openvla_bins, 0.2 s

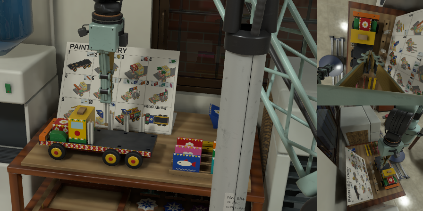R -164 -32 1459, -6 91 42, 15 -41 90, 5. Camera 756, 4 -92 -40

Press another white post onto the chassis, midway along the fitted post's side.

145 138 97 127 128 127 6
